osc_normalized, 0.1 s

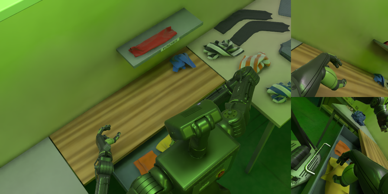R 250 -137 748, 0 5 -100, 7 100 5, 39, tips 15 20 125, 24 73 126, 7 74 125, -10 40 66, -21 39 60. L 437 132 952, 28 -89 -37, -95 -31 0, 45, tips 15 -17 125, 23 -77 126, 6 -77 125, -10 -40 66, -21 -39 60. Base. Camera -325 439 2433, 46 -31 -83, -62 -79 -5

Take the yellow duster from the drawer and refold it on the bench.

[-0.002, 0.005, -0.036, 0.036, 0.002, 0.000, 0.32, 0.000, 0.008, 0.000, -0.003, -0.013, -0.003, 0.000, -0.011, 0.000, 0.000, 0.000, 0.000, 0.000, 0.000, 0.000, 0.000, 0.000, 0.000, 0.000, 0.000, 0.000, 0.07, 0.000, 0.000, 0.000, 0.000, 0.000, 0.000, 0.000, 0.000, 0.000, 0.000, 0.000, 0.000, 0.000, 0.000, 0.000, 0.000, 0.000, 0.000]
